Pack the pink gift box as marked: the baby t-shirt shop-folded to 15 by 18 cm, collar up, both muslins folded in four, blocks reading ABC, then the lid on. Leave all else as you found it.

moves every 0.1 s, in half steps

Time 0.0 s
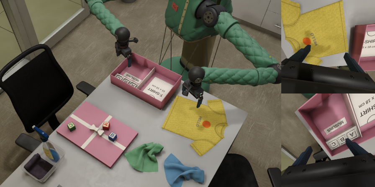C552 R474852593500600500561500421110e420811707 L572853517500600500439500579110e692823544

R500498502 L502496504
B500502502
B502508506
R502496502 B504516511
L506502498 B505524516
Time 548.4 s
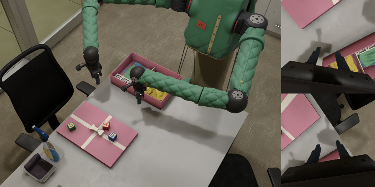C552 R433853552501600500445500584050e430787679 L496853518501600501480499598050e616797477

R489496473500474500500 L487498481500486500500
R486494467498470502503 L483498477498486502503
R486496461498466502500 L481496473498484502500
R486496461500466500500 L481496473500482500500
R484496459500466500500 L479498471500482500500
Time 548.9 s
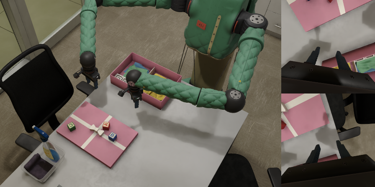C552 R428853543501600500424500564053e430787669 L491853511500600501465500594053e614798478

R482498457498464502500 L479500469500484500500
R482500459498466502500e503502442 L479498469498484500500e476500511
R484498457500466500500 L477498469498482502500
R482496455500466500500 L477498469500482502500
R482498453498464502500 L478500467500482500500
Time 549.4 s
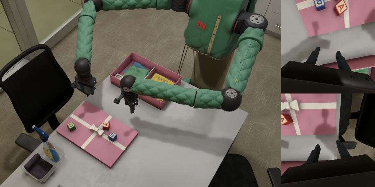C552 R423854531501600500407500536053e431787657 L484854502500600501450500587053e609797480

R482498453498466502500 L478498467498484500500
R480498453500466500500 L476498467498484502500
R480500453500464500500 L474500467500482502500
R482500451500466502500 L474500465500482500500e465504520
R480500451498466502500 L476500465498484500500
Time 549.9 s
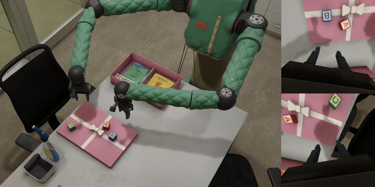C552 R416855517500600500400500503053e433788643 L477855492500600501437500577053e604798482

R480500451498466502500 L476500467498484502500
R480504451500466500500 L474506467500482502500
R479508447500466500500 L474510463500482500500
R477518445498466502500 L474520463500484500500
R475526445498466502500 L472526461498484500500
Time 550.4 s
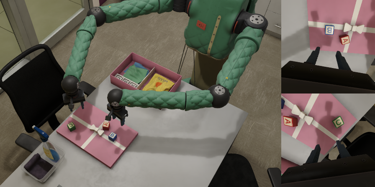C552 R410858502500600500405500470053e437791627 L469858482500600501425500566053e596799487

R475532443500466502500 L472532461498484500500e448518537
R477532445500468502500 L474534463498484502500
R482528455500474502500 L481528469498488502500
R486522465498478502500 L483522477500490502500
R491514476498484500500 L489512484500492500500
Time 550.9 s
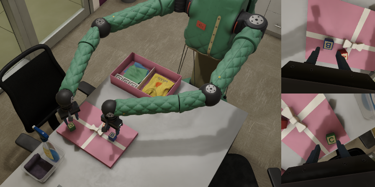C552 R403867489500600500416500445053e445796609 L462868473500600500417500556053e588803492

R495506486500492500500 L496506492
R500500494500496502500 L500500498
L502498500
hold
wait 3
L504496500
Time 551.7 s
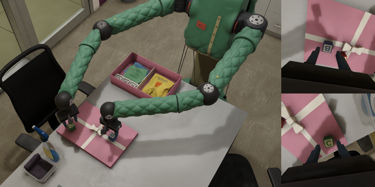C552 R402869487500600500419500441053e447797606 L461869471500600500416500554053e586803494

hold
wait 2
R502498502 L502498500
R500500502 L504500500
R498504504 L504504500
R498508504500500500496 L504508498500500502496
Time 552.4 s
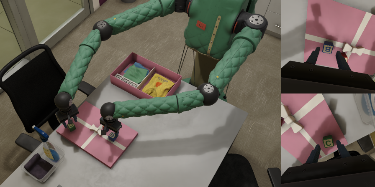C552 R401870487500600500419500441053e447797606 L461870471500600500416500554053e586804494

R498512504 L504514500
R502516502500500500494 L504516500500500502494
R504516502 L504516500
R504516502 L504518500
R502512502 L502516502
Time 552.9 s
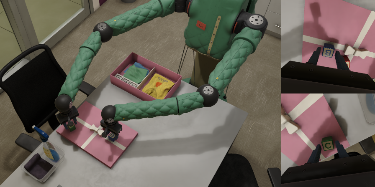C552 R401876487500600500419500441047e447800606 L461876471499600500416499554047e587807494

R502510502 L502512502
R502506502 L504506502
R504502502 L504502502
hold
R502496502
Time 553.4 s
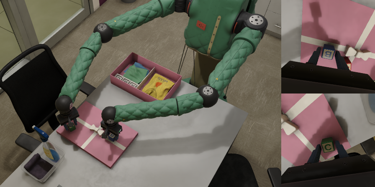C552 R401877487500600500419500441047e447801605 L461878471499600500416499554047e587809494

hold
hold
R504496500500500500492 L502496500498498500492
hold
L502496502500500500500
hold
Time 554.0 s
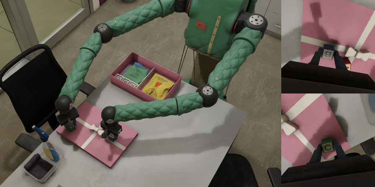C552 R401878487500600500419500441039e448801605 L461878471500600500416500554039e586808494

hold
R502496502500500500461 L504496502500500500461
hold
R504496502
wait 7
R504488500 L502490500
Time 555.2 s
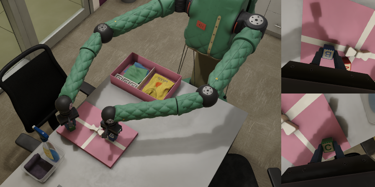C552 R401878487501600500419500441035e448801605 L461878471500600500416500554035e586808494

R504480500 L502482500
R504464502 L504466502500502500500e477488515
R504452504 L506452504500506500500
R504444506500502502500 L504442508500514500500
R506444510500506502500 L507442514500524500500
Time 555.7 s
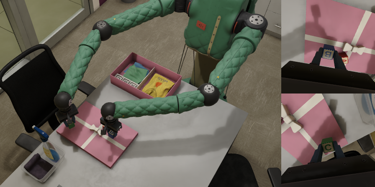C552 R401869487500600500419500442035e446797607 L461868472500600500419500559035e587803493

R505458518500508500500 L509450524500530500500
R505468522500508500500e502496496 L510464532500532500500
R505476524500510500500e502498496 L510474536502534498500e488492509
R507480524500510500500e504498498 L510478536502534498500e488492509
R507482526500510500500e500500502 L510476536500536500500
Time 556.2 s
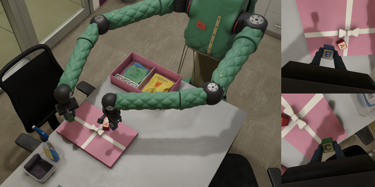C552 R402861493499600500414499449035e442792614 L463859479500600500441500581035e590798490

R507484526500508500500e500508502 L510484538500536500500
R507488526500508500500 L510486536500534500500
R507488526500510498500 L510488538500534500500
R505488526500510498500 L510486540500536500500
R507490526500510500500 L510488540502534500500
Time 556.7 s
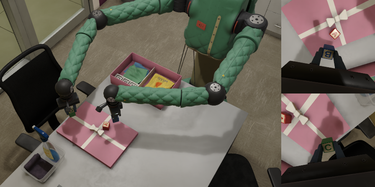C552 R403858500500600499410500457035e439790623 L465856490500600499471501596035e592797489

R507492526500510500500 L510490538502534500500
R505492526500510500500 L510494536500536500500
R507492524502508500500 L508494538500534500500
R507492526502510500500 L508494538500534500500e482504511
R507492526500510500500 L508492538500534500500e482504511
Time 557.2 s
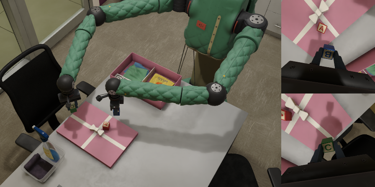C552 R404857506500600500406500466035e436789630 L466855500500600500504500600035e593797488

R505494528500510500500 L508492538500536500500e482506511
R505496528500510500500 L508494540500536500500e482510511
R505492526500508500500 L506492540502534500500e484508511
R505492526500508500500 L506494540502534500500e484506511
R505492526500510500500 L506494538500534500500
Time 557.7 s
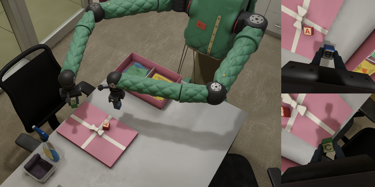C552 R405857514500600500404500474035e434789638 L467854510500600500536500593035e593796489

R505494526500510500500 L506492540500536500500
R505494528500510500500 L506494540500536500500
R505494530500510500500 L506494542500536500500
R507494528500510500500 L506494542500534500500
R507494528500510500500 L508494542500534500500
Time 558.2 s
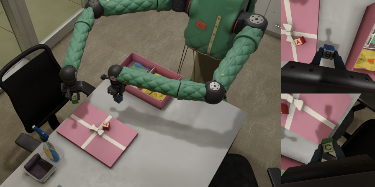C552 R406856521500600500401500483035e432789646 L468853521500600500565500576035e591796490

R507494526500510500500 L508496540500534500500e486506511
R505494528500510500500 L508496540500534500500e481502513
R507494530500510500500 L506496540500534500500e483506513
R507494530500512500500 L508496542502534500500e481506513
R507494528500512500500 L508496542502534500500e483510513
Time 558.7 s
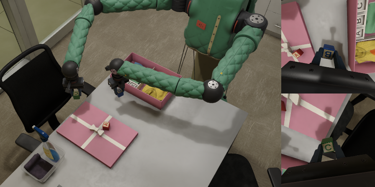C552 R407856529500600500400500493035e431788654 L470853532500600500586500551035e589795491

R509494530500512500500 L508496542500536500500e483508513
R509494530500510500500 L510496544500536500500
R507496530502512500500 L510498546500536500500
R509492526502512500500 L508496546500534502500
R509494528500512500500 L510498546500534500500
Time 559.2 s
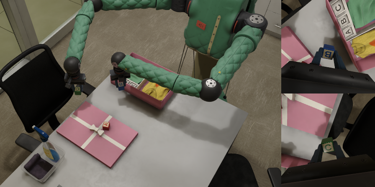C552 R408855536500600500400500505035e430788661 L471853544500600500598500519035e587795492

R509494528500512500500 L512498545500534500500
R509494528500512500500 L510498548500536500500
R511494527500512500500 L510500546500534500500
R509494530500512500500e499500512 L510500548500534500500e481506515
R511496529500512500500 L510500548500536500500e479506517
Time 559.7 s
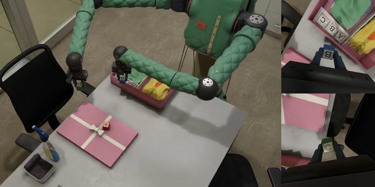C552 R410855544499600500401499516035e430788669 L473854557500600500599500485035e584795495

R512494531500514500500 L512500543500534500500e479508517
R514494533500516500500 L512504545502534500500e479510517
R516494539500518500500 L510506546502536500500
R518494543500518498500 L510508540500534500500
R520494545500518498500 L510530532500528500500
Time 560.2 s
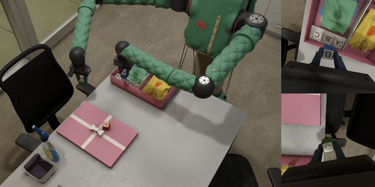C552 R414854554500600500405500531035e430788680 L476856569500600500589500454035e580796498

R520496541500516500500 L507550520500520502500
R517496531500512500500 L505556512500512502500
R515496521500506500500 L504546506500506500500
R509496514502504500500 L504530502500504500500
R506496510 L504516502
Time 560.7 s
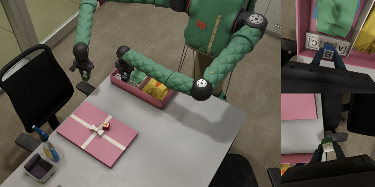C552 R417854562500600500409500540035e431788687 L476869572500600500583500444035e579804499

R504496504500502500500 L502506502
hold
hold
hold
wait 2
L502498504
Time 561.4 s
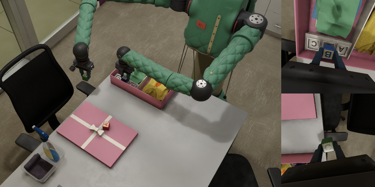C552 R417855562500600500409500541035e431788688 L476870572500600500583500444035e579804499

L500502506
L500504504500502500500
L500504502
L502506502
L504506500
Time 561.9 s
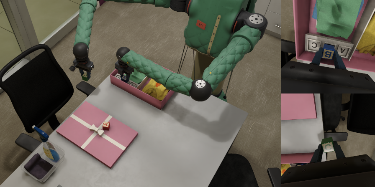C552 R417854562500600500409500541035e431788688 L476872573500600500582500443035e579805500

L502496500
hold
hold
hold
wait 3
L504496500
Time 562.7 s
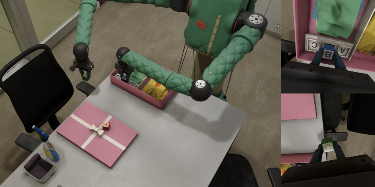C552 R417854562500600500409500541035e431788688 L476872573500600500582500443035e579805500

hold
L506496500
L506498500500498500500
L504500500
L502502500
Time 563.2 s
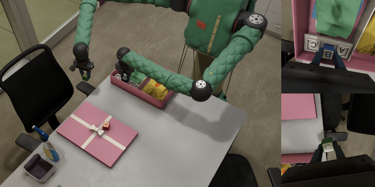C552 R417854562500600500409500541035e431788688 L476872572500600500583500444035e579806500

L502504500
L504504500
L504504500
L502504502
L502504502
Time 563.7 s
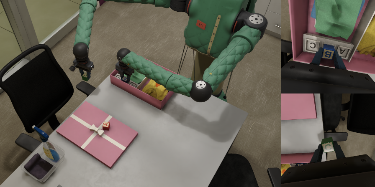C552 R417854562500600500409500541035e431788688 L476874572500600500583500444035e579807500

L502504500
L502496500
hold
hold
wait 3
L504498500500500500510
